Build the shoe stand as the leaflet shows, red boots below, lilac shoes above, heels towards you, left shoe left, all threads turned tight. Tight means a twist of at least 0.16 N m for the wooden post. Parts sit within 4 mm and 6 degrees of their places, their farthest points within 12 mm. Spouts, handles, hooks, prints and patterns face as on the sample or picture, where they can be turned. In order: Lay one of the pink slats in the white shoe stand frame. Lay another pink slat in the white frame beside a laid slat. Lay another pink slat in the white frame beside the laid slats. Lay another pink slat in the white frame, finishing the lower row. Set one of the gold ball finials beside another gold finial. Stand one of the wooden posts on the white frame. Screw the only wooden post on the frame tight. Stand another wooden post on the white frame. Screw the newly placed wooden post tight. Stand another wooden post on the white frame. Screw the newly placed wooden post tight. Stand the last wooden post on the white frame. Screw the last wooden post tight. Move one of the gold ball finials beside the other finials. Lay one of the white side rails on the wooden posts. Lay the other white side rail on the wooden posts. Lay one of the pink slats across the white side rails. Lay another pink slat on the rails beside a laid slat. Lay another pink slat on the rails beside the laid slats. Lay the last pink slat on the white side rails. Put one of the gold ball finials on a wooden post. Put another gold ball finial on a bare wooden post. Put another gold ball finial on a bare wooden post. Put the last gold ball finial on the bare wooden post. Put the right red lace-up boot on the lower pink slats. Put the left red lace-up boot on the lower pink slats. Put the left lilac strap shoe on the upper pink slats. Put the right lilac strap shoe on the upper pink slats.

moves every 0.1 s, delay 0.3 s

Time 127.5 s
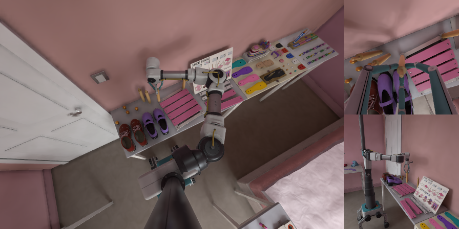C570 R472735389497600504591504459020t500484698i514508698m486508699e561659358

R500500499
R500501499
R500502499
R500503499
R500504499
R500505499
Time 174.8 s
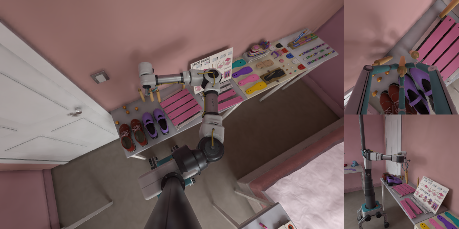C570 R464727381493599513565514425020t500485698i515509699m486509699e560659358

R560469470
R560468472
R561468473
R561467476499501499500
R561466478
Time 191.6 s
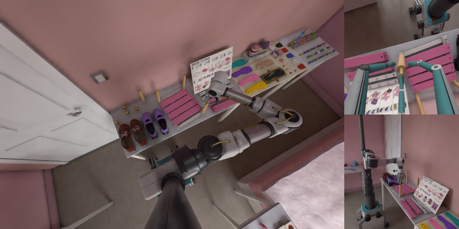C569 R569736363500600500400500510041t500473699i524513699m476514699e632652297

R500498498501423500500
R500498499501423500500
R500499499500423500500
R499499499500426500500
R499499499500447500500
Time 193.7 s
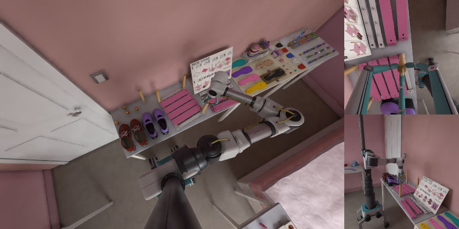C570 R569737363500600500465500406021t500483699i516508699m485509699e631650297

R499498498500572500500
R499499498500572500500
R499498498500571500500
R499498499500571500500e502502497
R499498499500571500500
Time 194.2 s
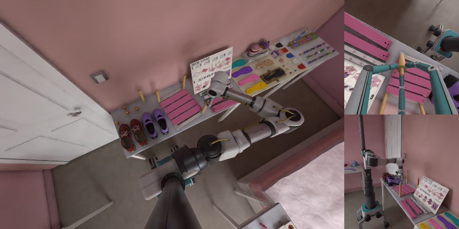C570 R569737363500600500402500478021t500483698i515508699m485509699e631650297

R499498499500572500500
R499498499500572500500
R499498499500572500500
R499498499500571500500
R499498499500571500500e502502497
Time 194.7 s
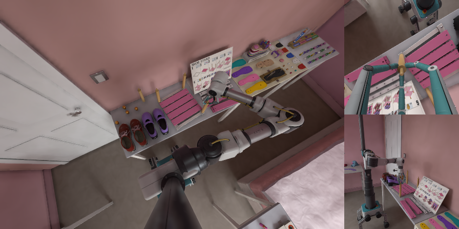C570 R569736363500600500423500563021t500483698i515508699m485509699e631650297

R499498499500571500500
R499498499500572500500i485493494m513490494
R499498499500572500500
R499498499500572500500
R499498499500571500500
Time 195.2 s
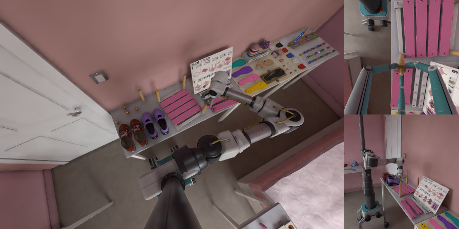C570 R569737363500600500512500599021t500483698i515508699m485509699e631651297

R500498499500571500500e501502498
R500498499500571499500
R500498498500572499500
R499498498501568499500
R499498498501549500500i487492495m515492494
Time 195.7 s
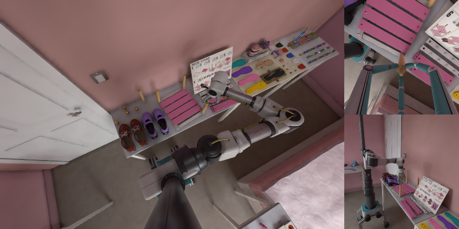C570 R569737363500600500594500534021t500483698i514509698m484508698e631651297

R499498498501528500500
R500498499500511500500
hold
hold
hold
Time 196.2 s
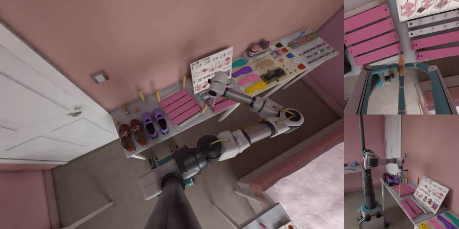C570 R569737363500600500596500471021t500483698i515508698m485509698e631651297

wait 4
R500497499500498500500t500505499i493496498m507495498
R500497499500496500500t500501500i500500501m500500501
R500498499500493500500t500499500i501500500m499501500
R499498499500489500500t500499499i501501499m499501499
R499499499500481500500t500498499i502501499m499501499
R499499498500470500500t500498500i503502500m498501500
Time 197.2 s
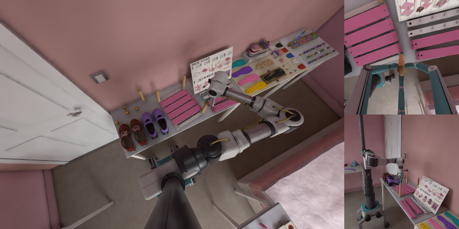C570 R569737363500600500596500473023t500482699i515509699m483509699e631651297

R499499498500455500500t500494501i506503501m495503501e502502497
R499499498500443500500t500494501i506503501m495503501
R500498499500434500500t500495501
R499498499500430500500m498502500
R499499498500429500500i501501500
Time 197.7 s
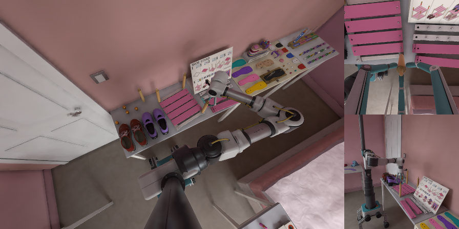C570 R569737363500600500599500512034t500477699i520512699m479511699e631651297

R499499498500429500500t500499500
R500499498500429500500e501502498
R500499499500429500500
R499498499500428500500
R499498499500428500500
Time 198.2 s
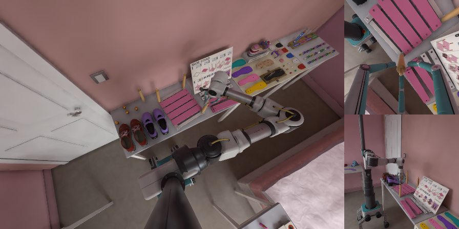C569 R569737363500600500545500589041t500473700i523514699m476514699e631650297

R499499498500428500500
R499499498500429500500
R500498499500429500500e501501498
R500498499500429500500
R500499499500428500500
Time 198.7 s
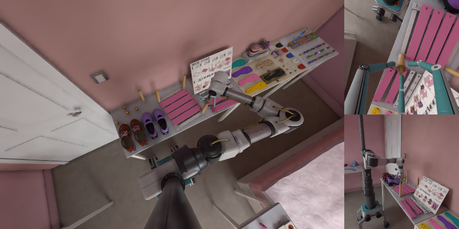C570 R569737363500600500448500586042t500473700i523514699m476514699e631650297

R499499499500428500500
R499499498500428500500
R499499498500429500500
R499498499500429500500e501502499
R499498499501429500500
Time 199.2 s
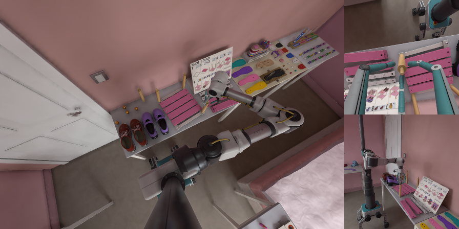C569 R569737363500600500400500502042t500473700i523514699m476514699e631650297

R499498499501429500500
R500499498500428500500
R500499498500428500500
R499499499500432500500
R499499499501451500500
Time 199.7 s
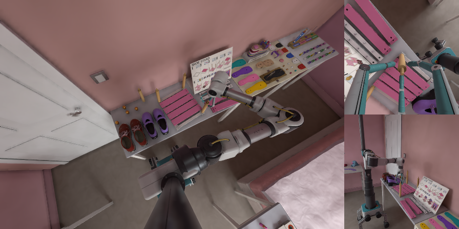C570 R569737363500600500445500417042t500473700i523514699m476514699e631650297

R499498499501473500500
hold
hold
hold
hold
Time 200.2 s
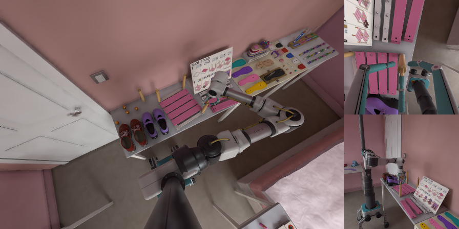C570 R569737363500600500514500401042t500473700i523514699m476514699e631650297

R499499498500501500500t500506500i496498500m505497500
R499499498500502500500t500511500i491495500m509495500
R499499498500505500500t500511500i490494500m510494500
R499499498500508500500t500503499i496498499m504498499e501503498
R500499498500517500500t500507498i491495497m509495497
R500499499500528500500t500512495i485492494m515491494
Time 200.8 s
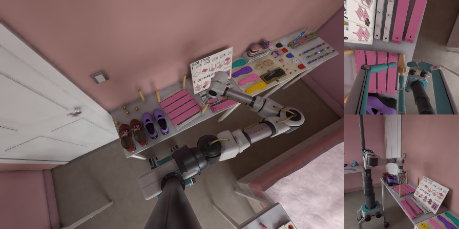C569 R569737363500600500514500401027t500481700i518510699m482510699e631650297

R500498499500544500500t500514496i483491494m516490494
R499498499500557500500t500512496
R499498498500566500500i483492494m515489494
R499498498500570500500e501502498
R499498498500571500500i483493494
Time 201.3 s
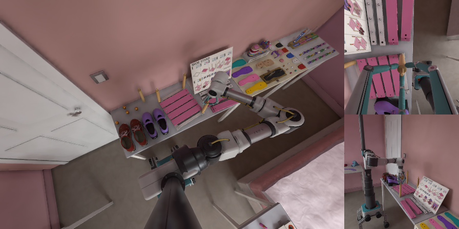C570 R569737363500600500485500401021t500484699i516508699m485510699e631650297

R499498499500572500500
R499498499500572500500
R499498499500572500500
R499498499500572500500
R499498499500572500500e500502500
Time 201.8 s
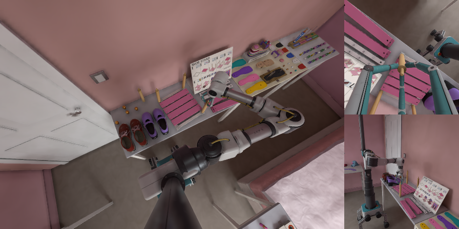C570 R569736363500600500411500455021t500484699i516508699m485509699e631650297

R499498499500572500500
R499498499500572500500m514488494
R499498499500572500500
R499498499500572500500
R499498499500572500500e502502497
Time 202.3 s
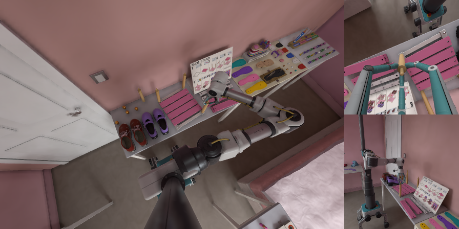C570 R569737363500600500421500561021t500484699i516508699m486509699e631650297

R499498499500572500500
R499498499500572500500i483494494m514489494
R500498499500572500500
R500498499500572500500
R500498499501572500500
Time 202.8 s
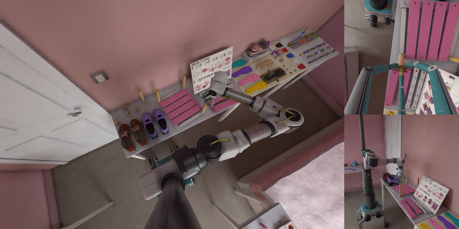C570 R569737363500600500499500600021t500483699i515508699m485508699e631651297

R500498499501572500500e501501497
R500498499500572500500
R500498499500572500500
R500498499500568500500
R499498499500549500500
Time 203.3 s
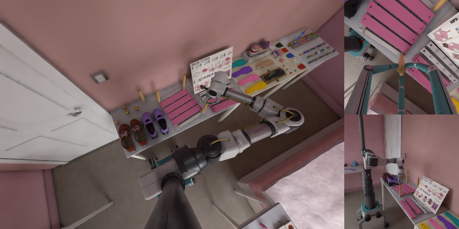C569 R569737363500600500590500544021t500483699i515508699m485508699e632650297

R499498499500528500500
hold
hold
hold
R500498498
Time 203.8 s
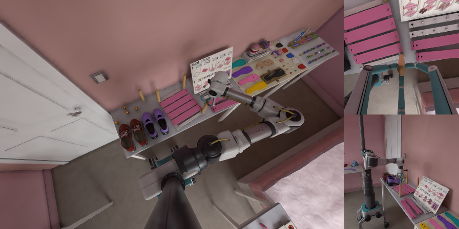C569 R569737363500600500597500475021t500483699i515509699m484508699e632650297

R500498498500499500500t500506498i492496497m508495497
R500498498500497500500t500501500i500500501m500500501
R499498499500494500500t500499500i501501500m499500500
R499498499500492500500t500499500i501501500m499501500
R499499498500485500500t500498499i501501499m499501499
R499499498500476500500t500498500i502501500m498501500
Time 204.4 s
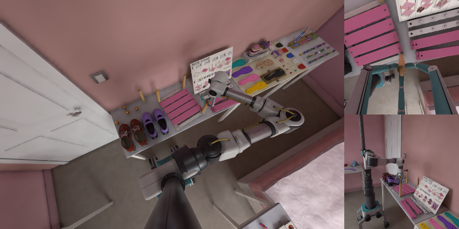C570 R569737363500600500597500474024t500482699i516509699m483509700e632650297

R499499498501462500500t500493500i506503500m494504500e500503499
R499498499501448500500t500493501
R499498499501437500500i505502500
R500499499500431500500m499501500
R500499498500429499500t500499500
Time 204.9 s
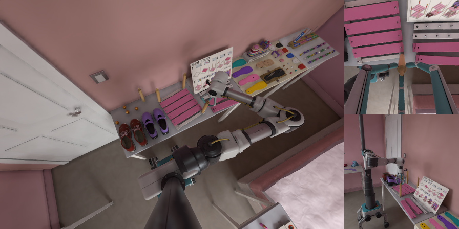C570 R569737363500600500600500506035t500476699i520512699m478512699e632651297

R500499499500429499500
R499498498500428500500e501500498
R499499498500428500500
R499498499500428500500
R499499499500428500500
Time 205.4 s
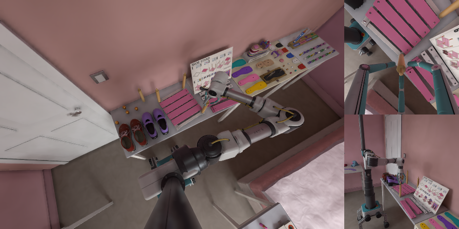C570 R569737363500600500552500585041t500473699i523513699m476513699e631650297

R499499499500428500500e500501500
R499499499500428500500
R500498499500428500500
R500498498500428500500
R499498498500428500500
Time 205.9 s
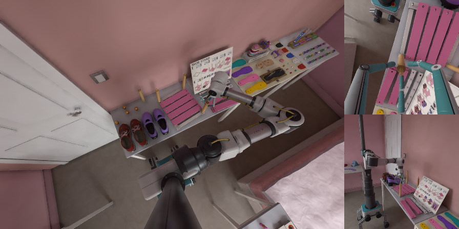C570 R569737363500600500455500589041t500473699i523513699m476513699e631650297

R499499498500429500500e502502497
R499499499500428500500
R499499499501428500500
R500499499501428499500
R500498498501428499500
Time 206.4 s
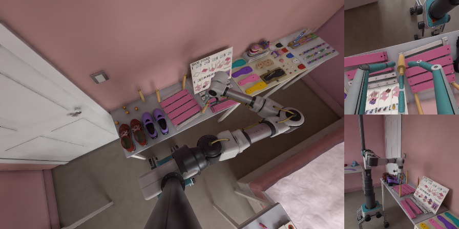C569 R569737363500600500400500509041t500473699i523513699m476513699e631651297

R500498498500428500500
R499498499500428500500e501500498
R499499499500428500500
R499499499500428500500
R499499498500440500500
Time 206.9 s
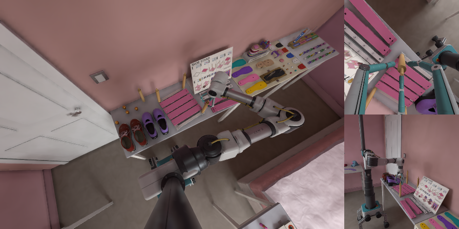C569 R569737363500600500440500420041t500473699i523513699m476513699e631650297

R499499498500462500500
hold
hold
R500498499
hold
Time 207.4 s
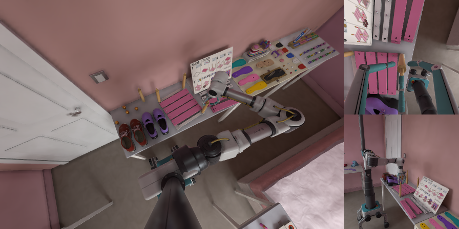C570 R569737363500600500517500402041t500473699i523513699m476513699e631649297

hold
R499498499500501500500t500502500i499500500m502499500
R499498499500503500500t500508500i494497500m507496500
R499499499500505500500t500512500i491495500m510494500
R499499499501508500500t500505500i491495500m504498500
R499499498501517500500t500504499i495497499m506497498
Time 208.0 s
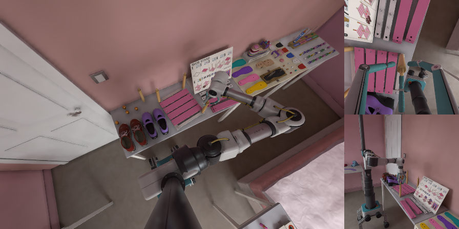C569 R569736363500600500519500402039t500474699i523513699m477513699e631649297

R499499498500528500500t500507497i491495497m511494496e502503497
R499499498500544500500t500507498m510494497
R499498499500557500500t500507498i490496497m510493497
R500498499500566500500t500508498i488496496m510492496
R499499498500570500500
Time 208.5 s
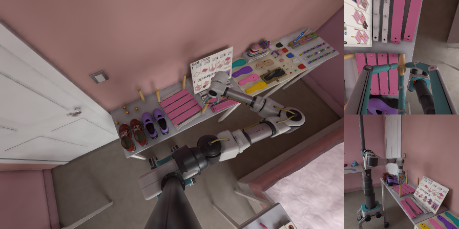C569 R569737363500600500497500400022t500483699i516508699m485509699e631650297

R499499499500572500500i487496496m511492496
R499498499500573500500e500502500
R499498499500573500500t500509498
R499498499500573500500t500509497i486495495m512491495
R499499499500573500500
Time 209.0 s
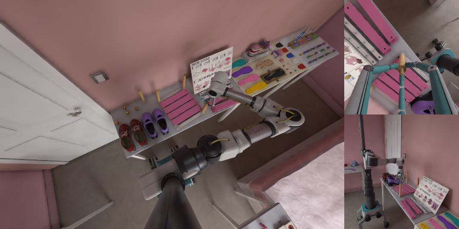C570 R569737363500600500424500435021t500483699i516508699m485509699e631650297

R499499499500572500500t500511496i484494494m513490494
R499498499500572500500e502502497
R499498499500572500500m514490494
R499498499500573500500t500512496i483494494
R499498499500573500500
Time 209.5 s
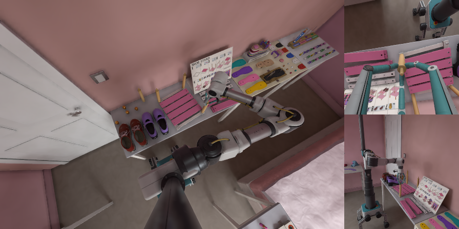C569 R569737363500600500409500541021t500483698i516508699m486509699e631650297

R499498499500573500500
R499498499501573500500
R499498499501573500500e501502498
R499498499501572500500
R499498499500572500500
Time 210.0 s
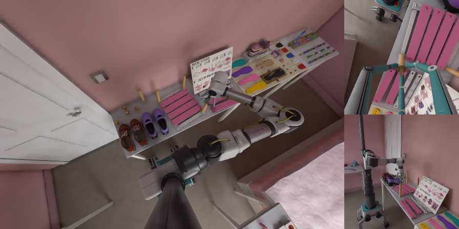C569 R569737363500600500487500599021t500483698i515508698m485508699e631650297

R500498499500572500500
R500498499500573500500
R500498499500573500500
R500498499501573500500e500502499
R500498499501569500500
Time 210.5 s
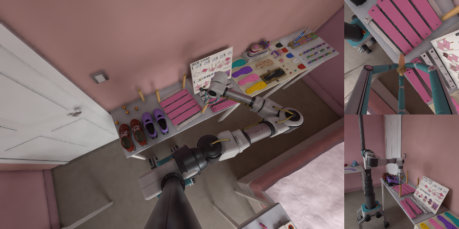C570 R569737363500600500578500563021t500484698i515508698m485508699e631651297

R499498499501550500500
R500498499500528500500m516490494
hold
hold
hold
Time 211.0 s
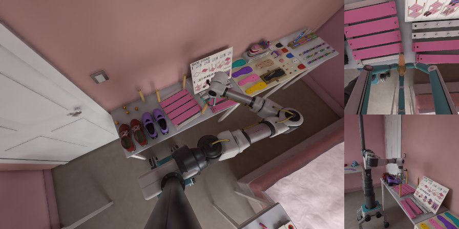C569 R569737363500600500597500478021t500484698i515508698m485508699e631651297

hold
R499498498500498500500t500506498i492497497m508495497
R499498498500496500500t500501500i500500501m500500501
R499498498500493500500t500499500i501500500m499500500
R499498498500489500500t500498500i501501500m499501500
R500499498500481500500t500498499i502501499m499501499
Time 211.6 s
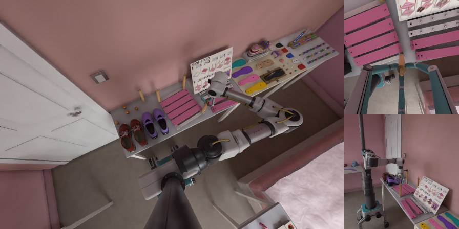C569 R569737363500600500596500473021t500484698i515508698m485508699e632651297

R500499499500470500500t500498500m498502500
R500499499500455500500t500493500i506503500m494504500
R499499499500441500500t500493501
R499499498500433500500i505503501e501501498
R499499498501429500500t500498501
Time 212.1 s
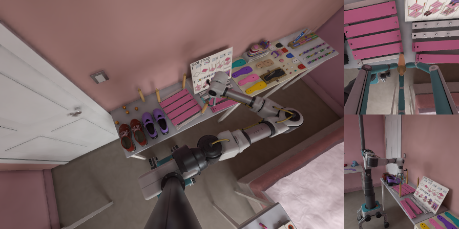C569 R569737363500600500600500499028t500480698i518510698m482510699e631651297

R499498498500427500500
R499498499500427500500
R499498499500427500500
R499499499500427500500e502501497
R500499498500427500500
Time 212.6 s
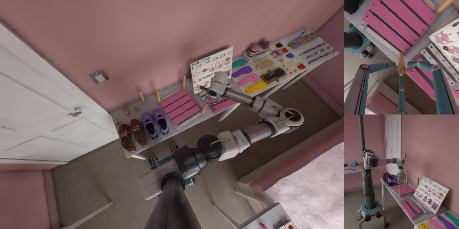C569 R569737363500600500559500581041t500473700i524513699m477513699e631650297

R500499498500427500500
R500499499500427500500
R499498499500426500500
R499498499500426500500
R499498498500427500500e500502500
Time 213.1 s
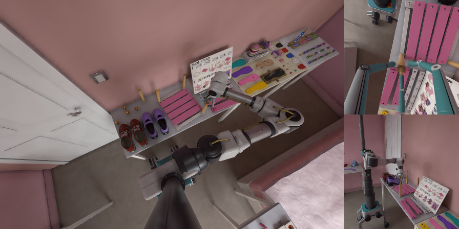C569 R569737363500600500471500596041t500473700i524513699m477513699e631650297

R499499499500427500500
R499499499500427500500
R499499499500427500500
R499499498501427500500
R499498498501427500500
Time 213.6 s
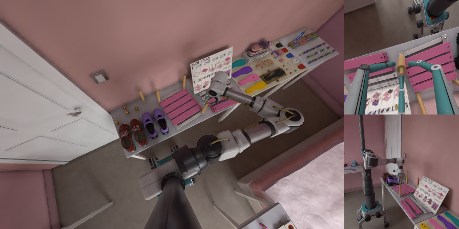C569 R569737363500600500401500514041t500473700i524513699m477513699e631651297

R500498498501427500500e500500498
R500498499500427500500
R500499499500427500500
R499499499500426500500
R499499498501430500500e500502499
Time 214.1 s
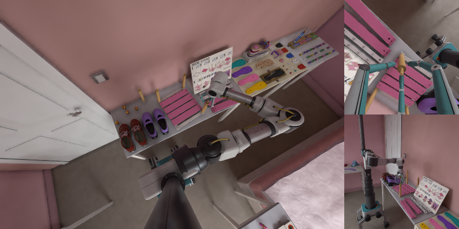C569 R569737363500600500437500422041t500473700i524513699m477513699e631650297

R499499498501449500500
hold
hold
hold
hold
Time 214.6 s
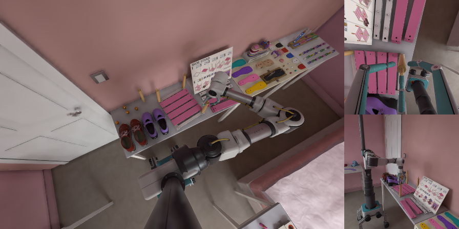C570 R569737363500600500523500403041t500473700i524513699m477513699e631651297

hold
R499498499500501500500t500506500i495498500m504498500
R499498499500502500500t500511500i490495500m509495500
R499498499500505500500t500511500i490494500m510494500
R500498499500508500500t500504499i495497499m505497499
R500499499500517500500t500507497i490494496m509495497
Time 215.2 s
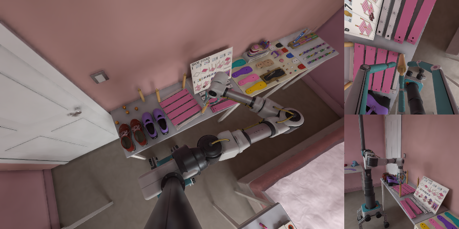C569 R569737363500600500527500404031t500479700i519511699m481511699e631651297

R500499499500528500500t500511496i485492494m513492495
R499499499500543500500m513492495
R499498498500555500500m513491495
R499498498500563500500i485492495
R499498498500566500500
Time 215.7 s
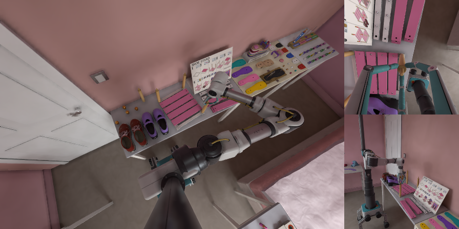C570 R569737363500600500499500400021t500484699i515509699m485509699e631650297

R499498498500568500500e501502498
R499498499500568500500
R499498499500568500500
R499498499500568500500t500511496i484493494m514491494
R499498499500568500500m514490494
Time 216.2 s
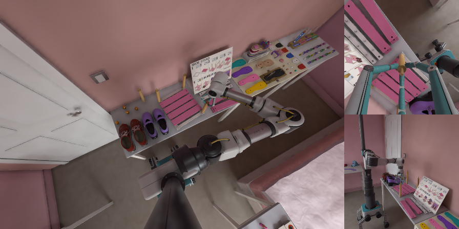C570 R569737363500600500420500440021t500484699i515508699m485509699e631650297

R499498499500568500500t500512496i483493494
R499498499500568500500e500502500
R499498499500569500500
R499498499500569500500
R499498499500568500500
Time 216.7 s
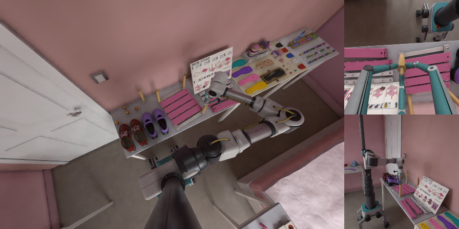C570 R569737363500600500405500531021t500484698i515508699m485509699e631650297

R499498499500568500500
R499498499500568500500e502502497
R499498499501568500500
R499498499501565500500
R499498499500547500500t500510497i485494495m513491495
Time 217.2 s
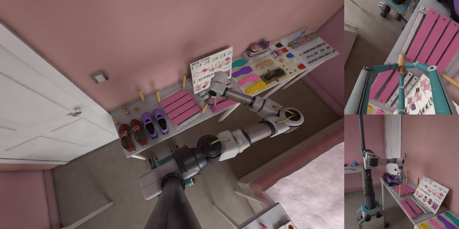C569 R569737363500600500471500596021t500484699i515508699m485508699e631650297

R499498499500527500500t500512496i484493494m514490494
Rt500509497i486494495m512492495
Rt500507498i489496496m510494496
hold
hold
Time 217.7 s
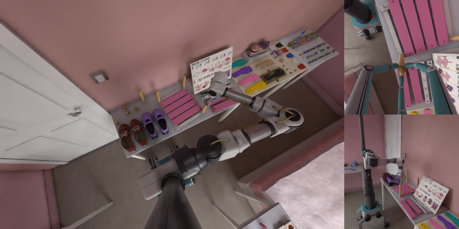C570 R569737363500600500531500595021t500483699i514509699m485508699e631651297

R500498499500506500500t500515495i481491492m518489492
R500498499500513500500t500523491i471484486m529483486
R500498499500521500500t500525491i469483485m531482485
R499498499500525500500
R499498499500527500500t500526490i467482484m533481484
